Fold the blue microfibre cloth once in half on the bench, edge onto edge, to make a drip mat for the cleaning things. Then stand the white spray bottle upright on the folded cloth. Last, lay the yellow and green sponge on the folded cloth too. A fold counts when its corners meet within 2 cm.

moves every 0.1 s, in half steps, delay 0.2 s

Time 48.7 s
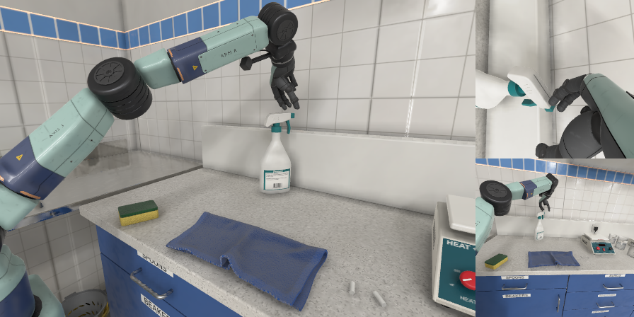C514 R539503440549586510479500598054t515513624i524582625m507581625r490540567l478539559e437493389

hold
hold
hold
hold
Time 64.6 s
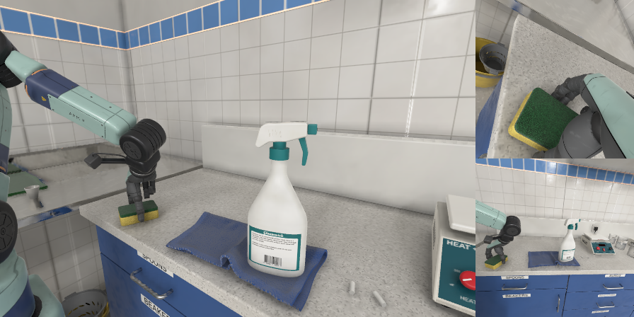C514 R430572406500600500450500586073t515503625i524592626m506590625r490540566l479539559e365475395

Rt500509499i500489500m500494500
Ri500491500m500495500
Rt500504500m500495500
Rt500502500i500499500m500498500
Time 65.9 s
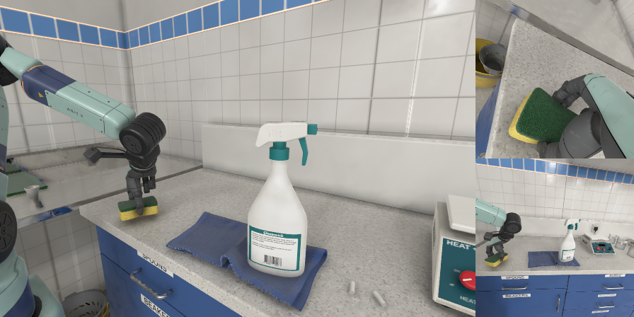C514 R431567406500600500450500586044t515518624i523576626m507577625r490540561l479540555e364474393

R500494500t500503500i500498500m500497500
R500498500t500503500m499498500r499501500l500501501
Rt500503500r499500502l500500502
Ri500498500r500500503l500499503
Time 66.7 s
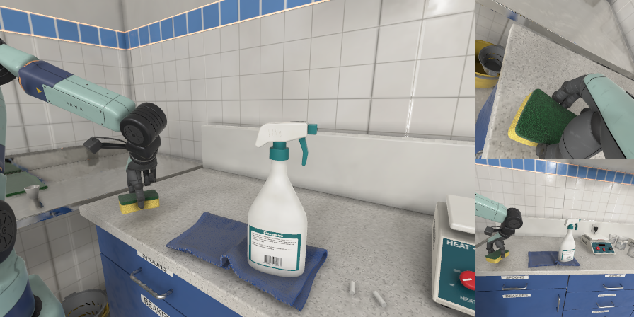C514 R432563405500600500450500587048t515514625i524576626m506576626r490541561l478540556e363474392

R577498461500536500500e558502519
R588498456500540500500l500500501e565506520
R591498453500542500500e569506518
R593498452500544500500e570508516
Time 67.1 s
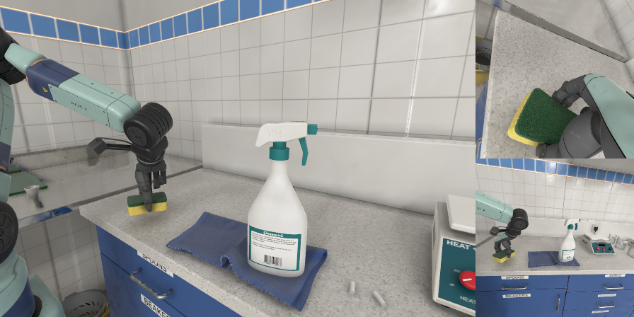C514 R441563401500600500463500593049t514513625i524577626m506577626r490541564l479540558e370473393

R593498452499544498500e570510516
R593498452499544498500e570512516
R591500453499544498500e570516516
R591500454500544500500e569518514
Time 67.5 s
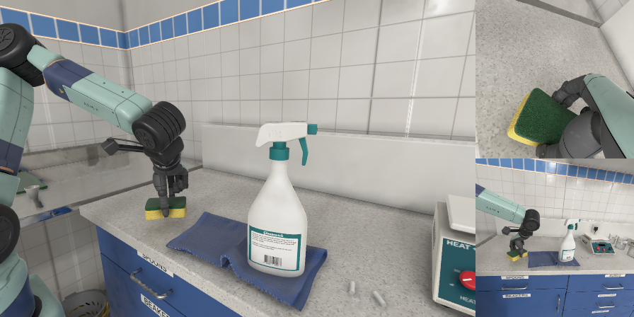C514 R456563393500600500487500599049t514513625i524577626m506577626r490541564l479540558e382475396

R591498454500544500500e568520512
R591498454500544500500e568522512
R581508457499540498500
R564526466499530498500
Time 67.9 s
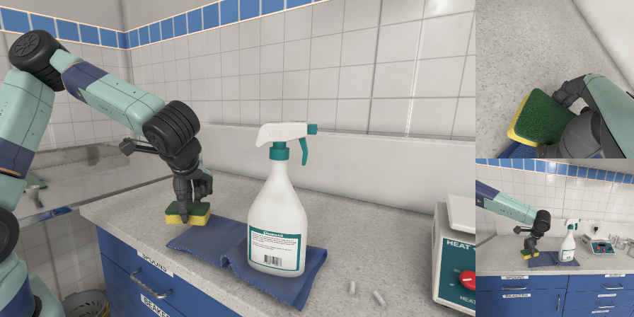C514 R471563385499600500513500599049t514513625i524577626m506577626r490541564l479540558e394477398

R541538478499520498500
R521542489
R507532495
hold
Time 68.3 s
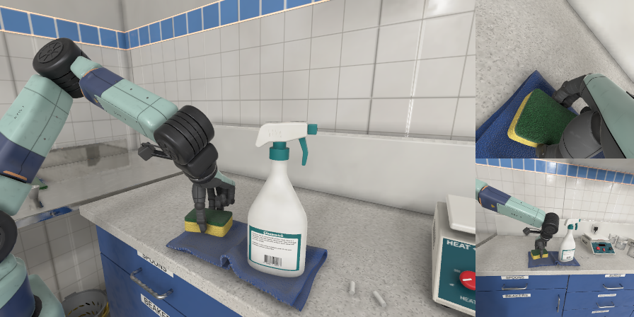C514 R483566379500600500532500595049t514513625i524577626m506577626r490541564l479540558e404481400

R500508500
hold
hold
hold
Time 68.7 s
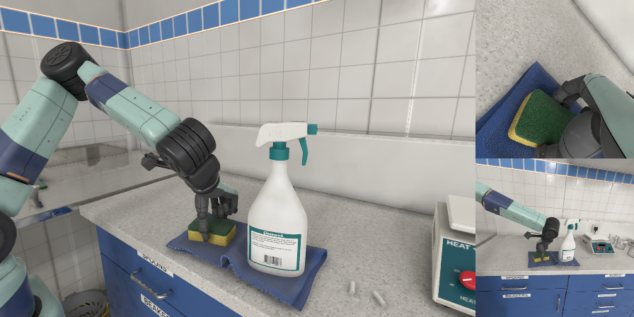C514 R484570378500600500534500594049t514513625i524577626m506577626r490541564l479540558e406482401

hold
Rt501502500i500501500m500501500r500500501
Rt501496500i500508500m500508500l500500501
Rt500493499i500512499m500512499r500500502
Rt500493499i500510499m500510499
Rt500495499
Rt500498500
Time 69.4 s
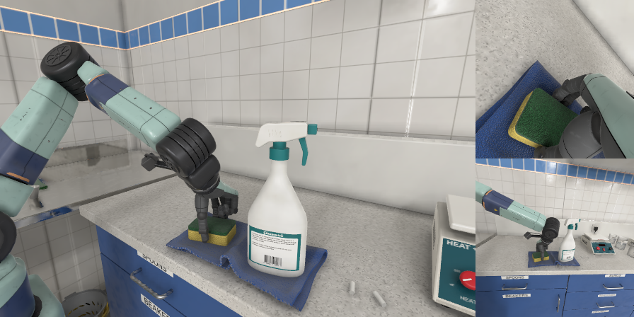C514 R484570378500600500533500594061t515508625i524584626m506584626r490541565l478539559e406483401

hold
R500496500t500496500i500504500m500504500
R500482500t500489500i499508501m500511500
R500462500t500490500m500510500
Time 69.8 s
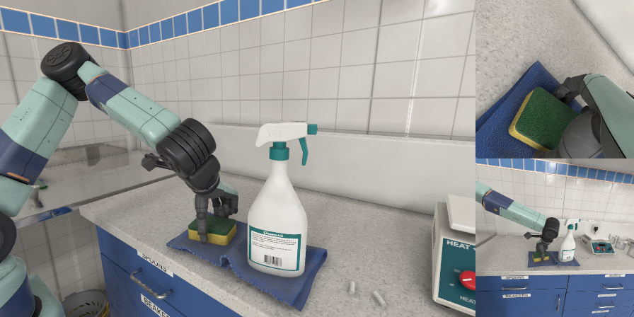C514 R484570378500600500533500594071t515504624i524590625m506590625r490541566l478540559e406483401

R494438502i500506500m500506500e470482491
R488416503e455478487
R472404505e437472485
R457400505e423472483
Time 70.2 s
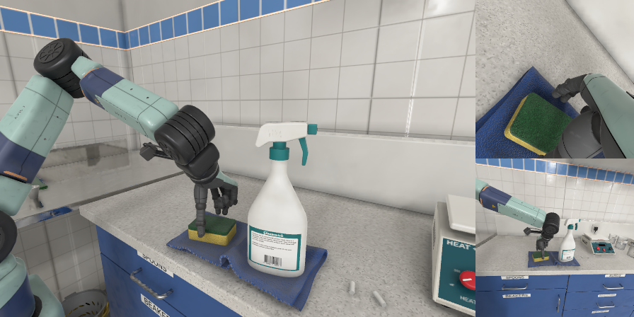C514 R484563378500600500533500594091t515493624i524599626m506600625r490541566l478540559e403481400

R447406508e418476487
R447416508e424484491
R457434505e441490495
R469452504e460496498
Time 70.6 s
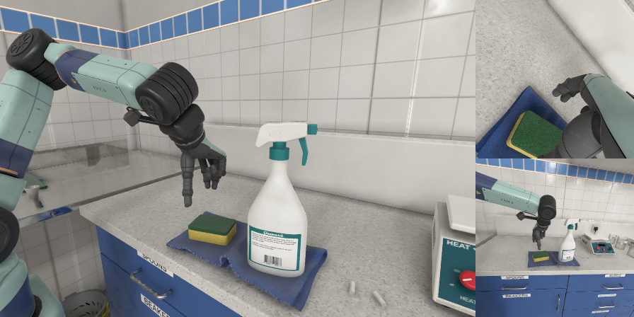C514 R477546379501600500533500594092t515493624i524600625m506600625r490541566l478540559e391476398

R482472503
hold
hold
hold
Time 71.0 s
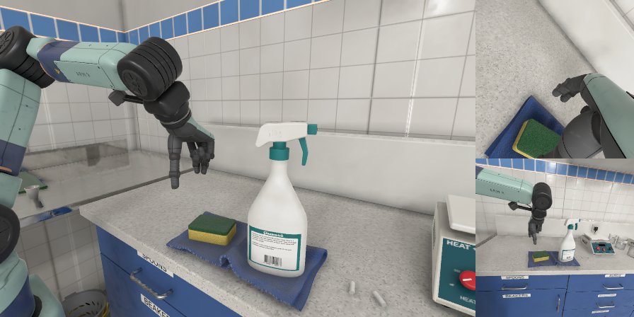C514 R472539380501600500533500594092t515493624i524600625m506600625r490541566l478540559e383475397

hold
hold
hold
hold
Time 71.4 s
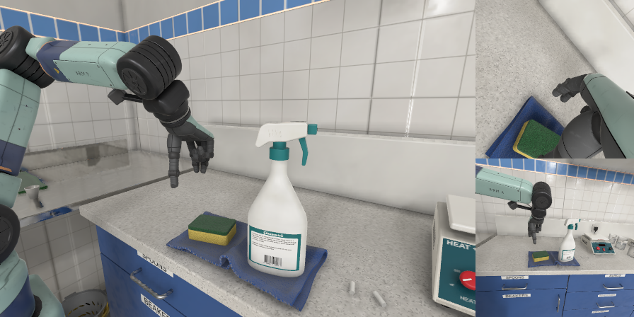C514 R472538380500600500533500594092t515493624i524600625m506600625r490541566l478540559e383475397

hold
hold
hold
hold
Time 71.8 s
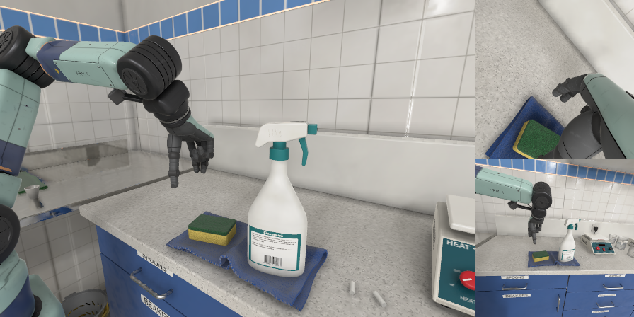C514 R472538380500600500533500594092t515493624i524600625m506600625r490541566l478540559e383475397

done
